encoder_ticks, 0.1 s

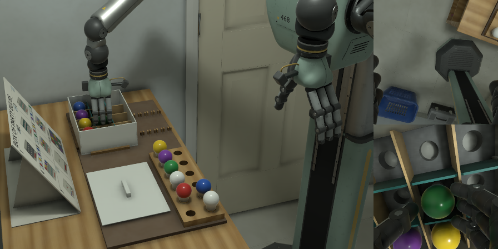R joints 83 63 -116 75 -58 5 36, 499 -520 95, 0 0 -100, 37 93 0, 45, tips 0 -30 145, 23 26 146, 0 33 147, -23 26 146. L joints 151 55 -130 130 -81 32 -115, 396 295 447, 0 0 -100, 0 -100 0, 126, tips 0 76 145, 23 -74 147, 0 -74 147, -23 -74 147. Torso joints 872. Base. Camera 1145 987 1014, -47 -72 -51, -84 55 0
2994,2759,730,2899,1387,2104,2460,45,0,-30,145,23,26,146,0,33,147,-23,26,146,3762,2679,574,3525,1122,2415,743,126,0,76,145,23,-74,147,0,-74,147,-23,-74,147,872,0,0,2048

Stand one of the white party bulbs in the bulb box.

3015,2774,738,2923,1361,2097,2463,47,0,-30,145,23,27,146,0,34,147,-23,27,146,3763,2680,574,3526,1122,2415,743,126,0,76,145,23,-74,147,0,-74,147,-23,-74,147,872,0,0,2048
